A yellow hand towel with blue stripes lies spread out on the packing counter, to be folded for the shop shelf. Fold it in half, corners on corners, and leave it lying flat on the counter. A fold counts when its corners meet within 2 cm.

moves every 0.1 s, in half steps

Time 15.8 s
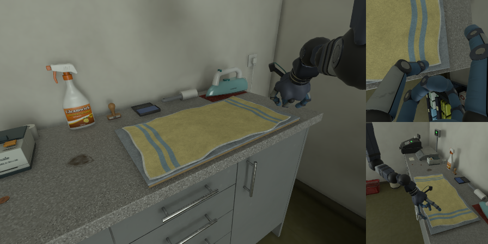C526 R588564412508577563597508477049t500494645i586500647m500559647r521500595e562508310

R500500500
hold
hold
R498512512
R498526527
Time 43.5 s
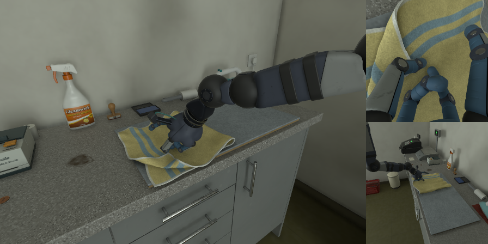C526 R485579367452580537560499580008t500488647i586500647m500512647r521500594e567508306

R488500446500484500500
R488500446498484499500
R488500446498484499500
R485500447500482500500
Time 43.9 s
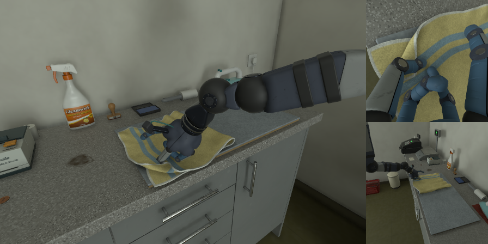C526 R482579355448580530550500586008t500488647i586500647m500512647r521500594e570508305

R488500446500482500500
R487498448499482502500
R487496448499482502500
R488494446500482500500
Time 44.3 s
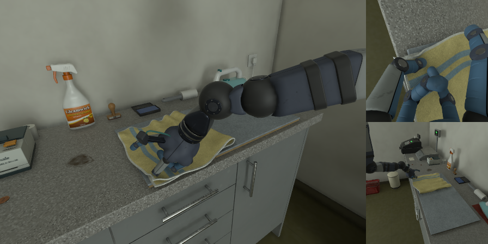C526 R480579345445580524540500592008t500488647i586500647m500512647r521500594e573507305

R488492446498482499500
R487492448498482499500
R486488450500482500500
R487472454499484502500
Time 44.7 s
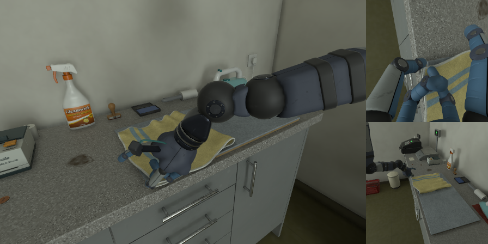C526 R477577333443580517528500596008t500488647i586500647m500512647r521500594e575507306

R487456467501488504500
R472444489502494507500
R452440512501500511500
R436444532502504513500
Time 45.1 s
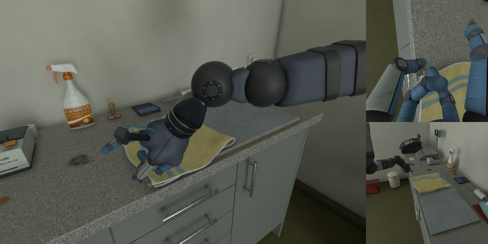C526 R470565329437577514521500598008t500488647i586500647m500512647r521500594e575507307

R431454539503506511500
R434462536503506509500
R444470531501504509500
R459478523502504507500
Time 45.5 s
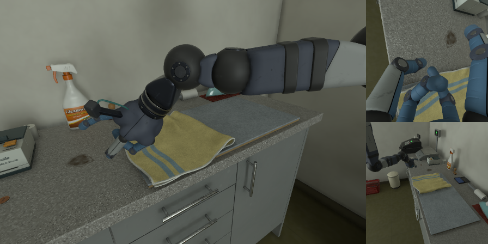C526 R457557336432572517525500597008t500488647i586500647m500512647r521500594e564508309

R471484518
R485492508501502503500
hold
hold
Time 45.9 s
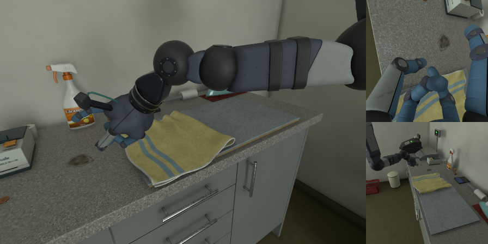C526 R453554339431570519526500596008t500488647i586500647m500512647r521500594e561508310

hold
B501501500
B505506500
B514515500
R497498501 B525526500
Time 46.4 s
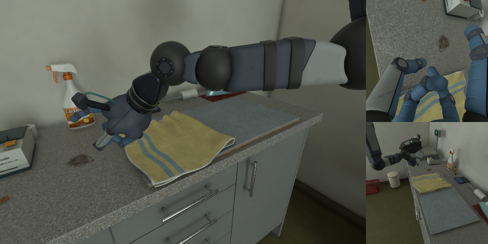C526 R450555340431570519526500596008t500488647i586500647m500512647r521500594e557508312

B534535500
B539540501
B541542501
B539541500
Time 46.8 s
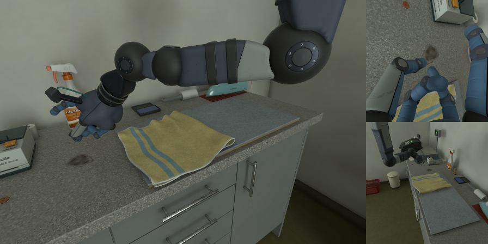C526 R430554352431570519526500596008t500488647i586500647m500512647r521500594e538508324

B535537500
B528530500
B519521500
B509510500
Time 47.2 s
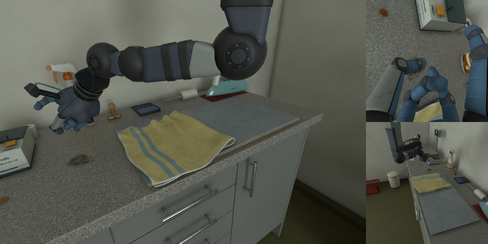C526 R414554362431570519526500596008t500488647i586500647m500512647r521500594e522508333

hold
hold
hold
hold
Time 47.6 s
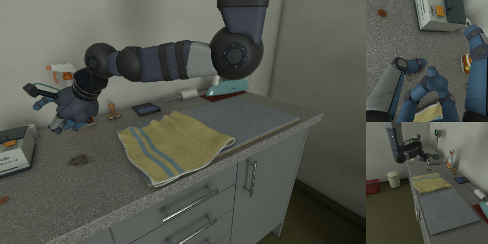C526 R414554362431570519526500596008t500488647i586500647m500512647r521500594e522508333

hold
Rm500507500
hold
Rm500515505
Rm500515505
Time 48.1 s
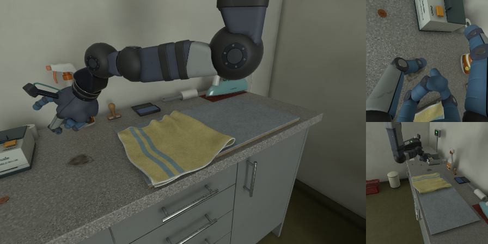C526 R414554362431570519526500596018t500488647i586500647m500522649r521500594e522508333

Rm500515504
Rm500516503
Rm500516503
Rm500516502
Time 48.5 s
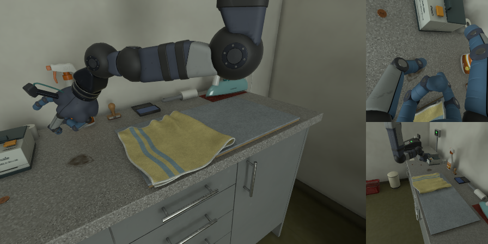C526 R414554362431570519526500596037t500488647i586500647m500541653r521500594e522508333

Rm500516501
Rm500516500
Rm500517499
Rm500517498
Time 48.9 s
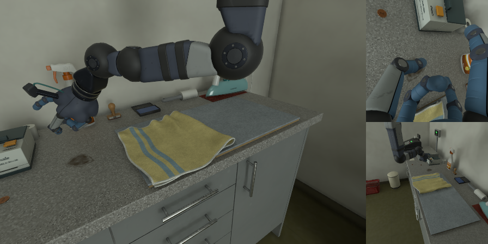C526 R414554362431570519526500596057t500488647i586500647m500561654r521500594e522508333

Rm500516497
R504506508501504496500m500516496
R508512515502508492500m500514496
R511518524502514488500m500514495
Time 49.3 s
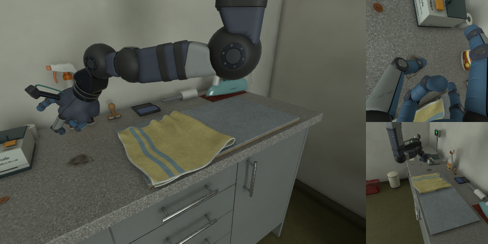C526 R415556364435572522530498595075t500488647i586500647m500579649r521500594e521508334

R515524532503518484500m500511496
R517528539504522480500
R520532544505524476500m500504498
R519532546505526476500
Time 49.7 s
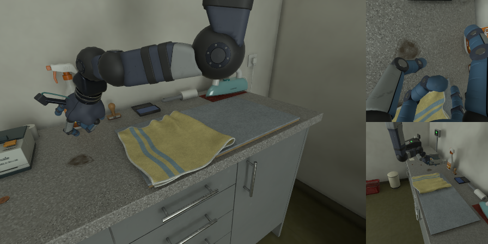C526 R419563373450580534544490589084t500488647i586500647m500588646r521500594e514508334

R522534545505526476500
R522532545505526476500
R520530544505524476500
R515528538504522480500
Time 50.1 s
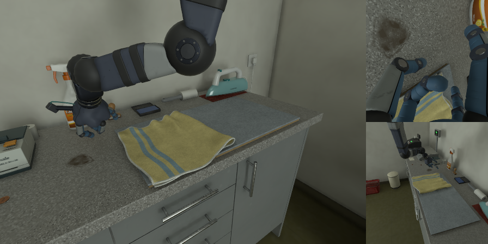C526 R424570383471585544557479579084t500488647i586500647m500588645r521500594e502506335

R513524531503518482500
R512516523502514486500
R507510517502510492500
R504506508501504496500
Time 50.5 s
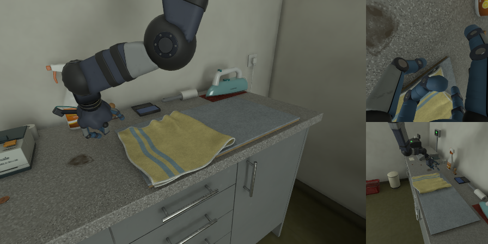C526 R427573388482586547562473574084t500488647i586500647m500588645r521500594e494503337

hold
R500500500
hold
R501500503
R506500514
R514500529
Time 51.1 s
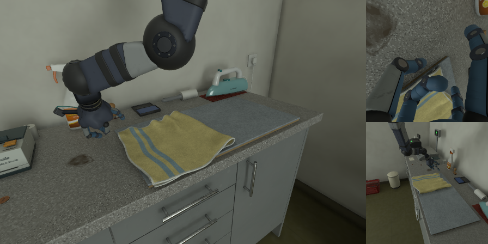C526 R427573389482586547562472574084t500488647i586500647m500588645r521500594e494503337

R521500548
R526502558
R528502559500502500500
R528506551
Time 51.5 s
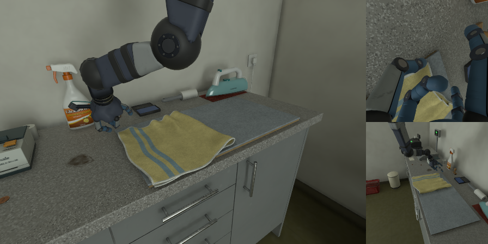C526 R431573399482586547562472574084t500488647i586500647m500588645r521500594e496504341

R524508539
R522512530
R514512517
R506512508
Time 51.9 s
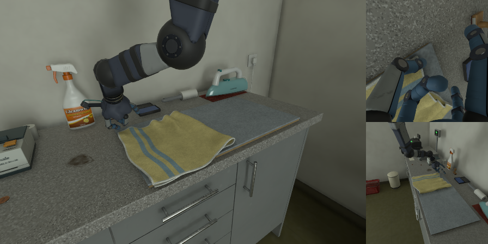C526 R437576407483587547562473573084t500488647i586500647m500588645r521500594e499504343

R501508503
hold
hold
hold
hold
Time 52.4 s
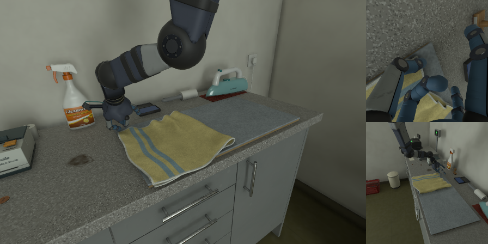C526 R437577407483586547562473573084t500488647i586500647m500588645r521500594e499504343

R500504500
R500508500
R498508499
R498508499500498500500
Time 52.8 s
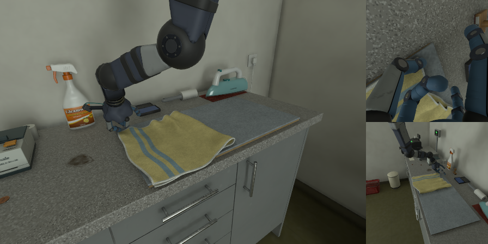C526 R437578407483586547562473573084t500488647i586500647m500588645r521500594e499504344

R500510500
R502510501
R500508500
R500510500
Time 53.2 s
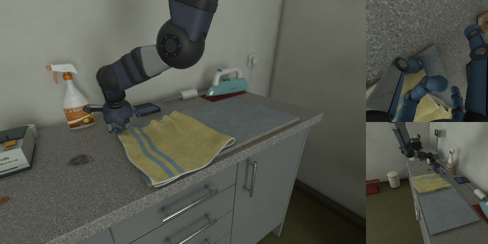C526 R436580407482586547562473574082t500490645i586500647m500588645r521500594e498504344

R502512501
R502500501
R504498499
hold
hold
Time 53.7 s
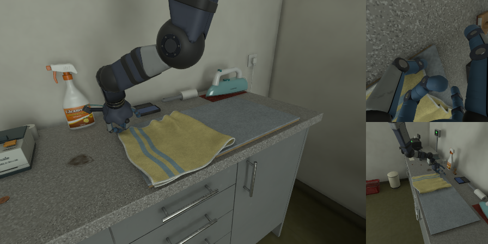C526 R436580407482586547562473574082t500490645i586500647m500588645r521500594e498504344

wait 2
R503502497
R506502495
R507504492
R505504489
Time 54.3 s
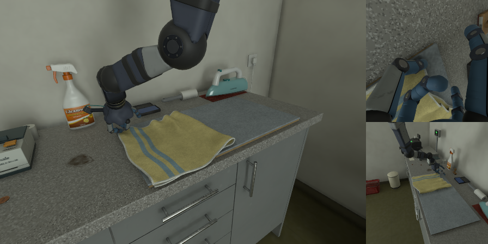C526 R437580406482586547562473574082t500491645i586500647m500588645r521500594e499504343

R505502489
R505502489
R504496493
R504486495
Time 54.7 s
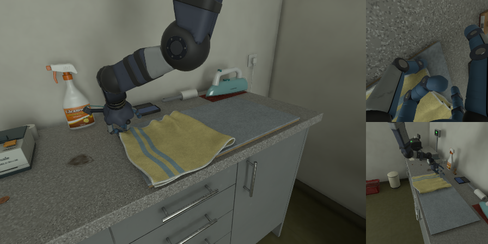C526 R438579405482586547562473574083t500489646i586500647m500588645r521500594e501505342

R499470496
R496456486
R497454461
R502460440
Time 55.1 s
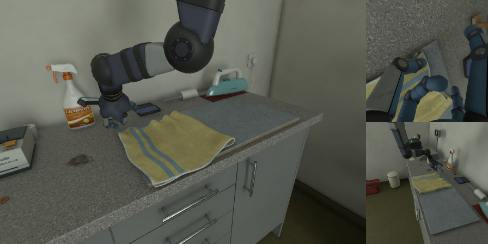C526 R438570399482586547562473574084t500488647i586500647m500588645r521500594e502505340

R505474437
R505486449
R505494470
hold
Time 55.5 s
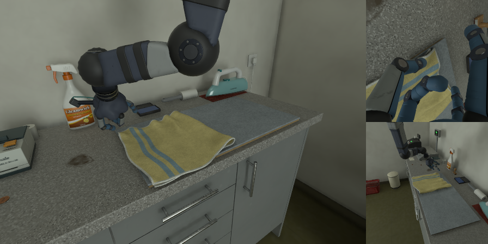C526 R439567390482586547562473574084t500488647i586500647m500588645r521500594e504506336

hold
hold
hold
R503504503496498499500
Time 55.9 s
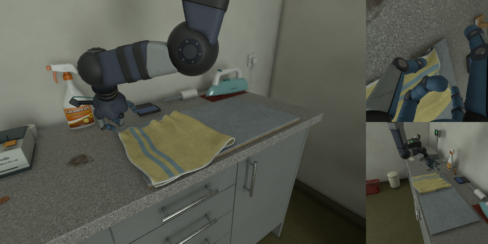C526 R439567390482586547562473574084t500488647i586500647m500588645r521500594e504506336

R510508507492494498500
R523510513486490498500
R536512513480486496500
R548510513477482493500
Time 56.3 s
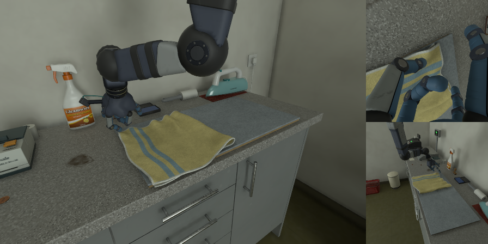C526 R445570392482592535554480582084t500488647i586500647m500588645r521500594e508507338

R563508507476480490500
R579506502476478488500
R592502493477478487500
R600496487478478485500
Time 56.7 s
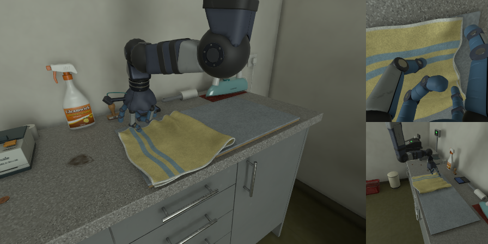C526 R460571392485597518541489591084t500488647i586500647m500588645r521500594e517508337

R602492482478480483500
R596492480482482484500
R584494478486486483500
R565494480490490486500
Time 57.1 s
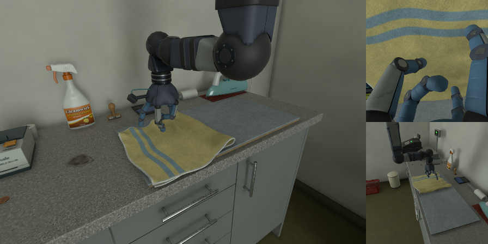C526 R482569386497600503527498596084t500488647i586500647m500588645r521500594e524508332

R544494487493492489500
R521496494
hold
R500500500
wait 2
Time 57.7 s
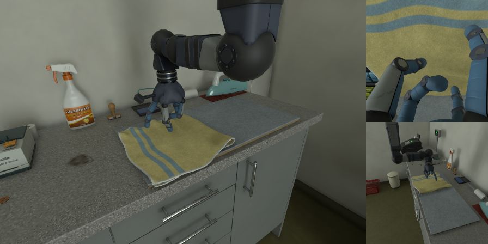C526 R487568385500600500524500597084t500488647i586500647m500588645r521500594e525508330

Rt500491498i512500494m500510495r496500510
Rt500489500r495500512
Rt500476507r495500512
Rt500476505r494500511
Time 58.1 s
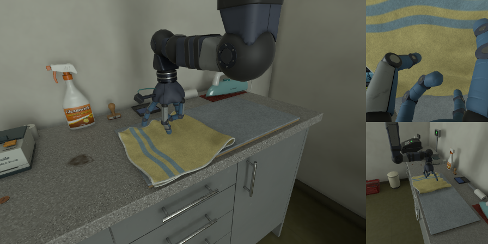C526 R487568385500600500524500597112t500470650i597500641m500598641r516500606e525508330

Rt500476504i502500499r493500511
Rt500475501r492500511
Rt500475499r492500511
Rt500475497r491500510
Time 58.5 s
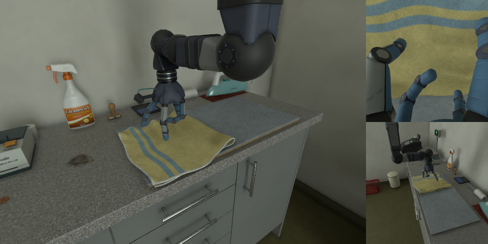C526 R487568385500600500524500597144t500438652i598500641m500598641r507500620e525508330

Rt500475495r490500510
Rt500477494r490500510
Rt500482494r489500509
Rt500486495r489500509
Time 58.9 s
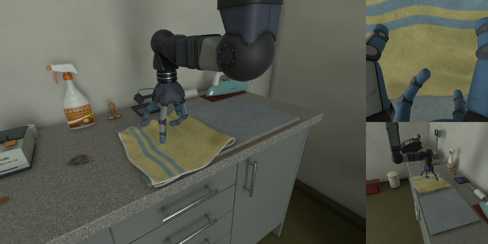C526 R487568385500600500524500597150t500411645i598500641m500598641r495500632e525508330

R500502500t500490496r488500508
R500508500t500492496r487500507
R502516501t500493497r487500507
R502522501498500499500t500496498r486500506
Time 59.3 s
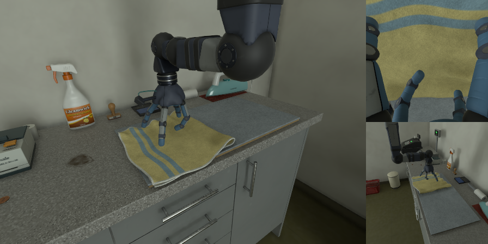C526 R487571385500600500524500597150t500399640i598500641m500598641r480500641e525508330

R501524498t500499499r486500505
R498518499t500501500r486500505
R500514500t500502500r485500504
Rr485500503
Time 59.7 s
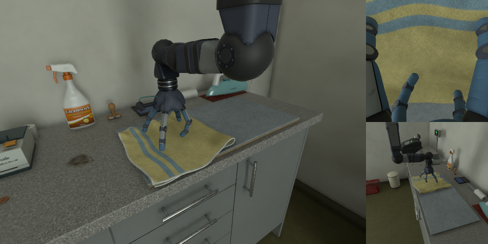C526 R487575385500600499524500597150t500401640i598500641m500598641r463500647e525508330

Rr485500502
Rr485500501
Rr484500501
Rt500505503r489500499
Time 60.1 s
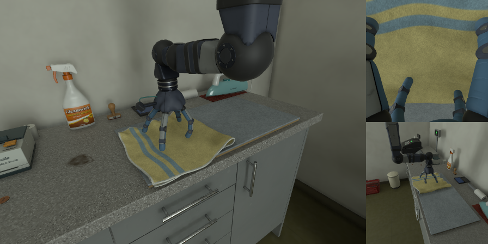C526 R487574385500600500524500597150t500402640i598500641m500598641r445500649e525508330

Rt500501500r484500499
Rt500499500r484500498
Rr484500498
Rr485500497
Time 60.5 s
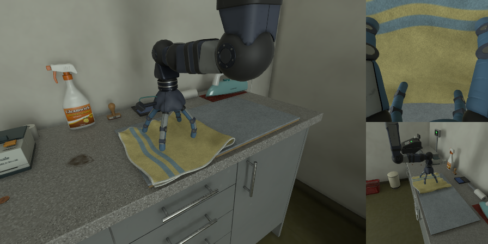C526 R487574385500600500524500597150t500402640i598500641m500598641r427500647e525508330

Rr488500498
Rr491500498
Rr493500499
Rr493500499
Rr494500499
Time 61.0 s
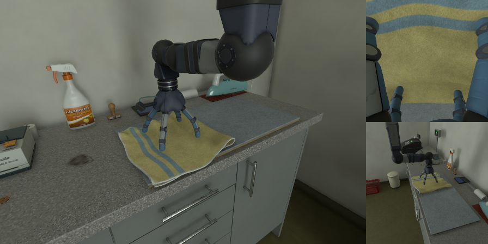C526 R487574385500600500524500597150t500401640i598500641m500598641r412500644e525508330

Rr494500498
Rr493500498
Rr494500498
Rr494500498
R500504500
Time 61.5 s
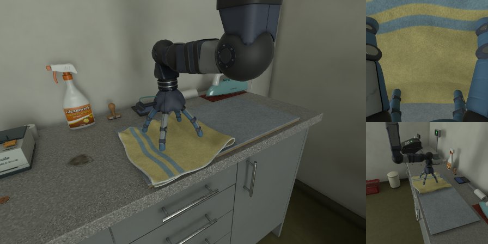C526 R487574385500600500524500597150t500402640i598500641m500598641r404500642e525508330

R500510500r498500499
R500512500
R500512500
R500510500
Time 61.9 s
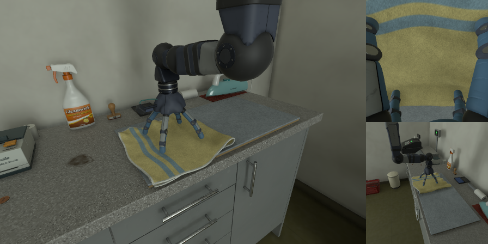C526 R487577385500600500524500597150t500402640i598500641m500598641r402500641e525508330

R500510500
R500510500
R500512500
R500512500
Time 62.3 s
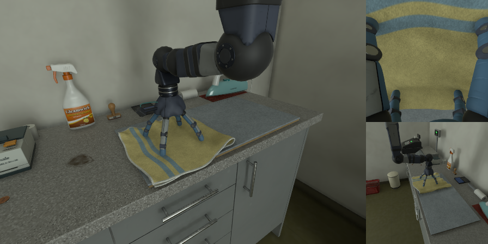C526 R487579385500600500524500597150t500402640i598500641m500598641r402500641e524508331

R500510500
R500510500502500501500
R500510500
R501512498
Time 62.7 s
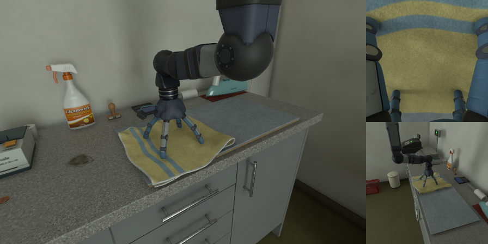C526 R487581385500600500524500597150t500401640i598500641m500598640r402500641e525508331

R501512498
R501500498
hold
R501502498
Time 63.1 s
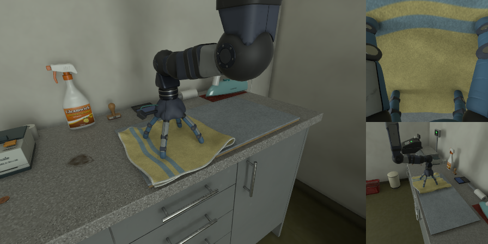C526 R487581385500600500524500597150t500401640i599500640m500599640r402500640e525508331

hold
hold
hold
R500502500500502500500
R501502504
